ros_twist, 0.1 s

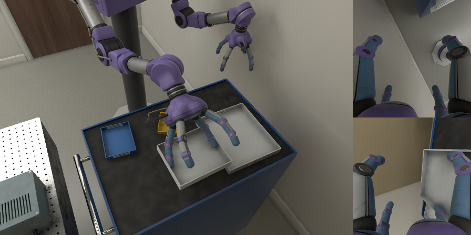R 934 -456 1111, 80 -27 -53, -12 79 -60, 195, tips 0 -103 179, 119 2 174, 2 117 174, -103 0 179. L 604 258 891, 0 0 -100, 0 -100 0, 195, tips 0 110 179, 110 0 179, 0 -110 179, -110 0 179. Camera 1148 -818 1756, -43 48 -76, 73 68 2

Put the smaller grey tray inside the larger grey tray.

right_twist: {linear: {x: 0.039, y: 0.211, z: -0.009}, angular: {x: 0.00, y: -0.01, z: -0.08}}
right_gripper: {position: 0.195}
right_thumb: {thumb_x: 0.000, thumb_y: 0.000, thumb_z: 0.000}
right_index: {index_x: 0.000, index_y: 0.000, index_z: 0.000}
right_middle: {middle_x: 0.000, middle_y: 0.000, middle_z: 0.000}
right_ring: {ring_x: 0.000, ring_y: 0.000, ring_z: 0.000}
left_twist: {linear: {x: 0.001, y: -0.001, z: 0.000}, angular: {x: 0.00, y: 0.00, z: 0.00}}
left_gripper: {position: 0.195}
left_thumb: {thumb_x: 0.000, thumb_y: 0.000, thumb_z: 0.000}
left_index: {index_x: 0.000, index_y: 0.000, index_z: 0.000}
left_middle: {middle_x: 0.000, middle_y: 0.000, middle_z: 0.000}
left_ring: {ring_x: 0.000, ring_y: 0.000, ring_z: 0.000}
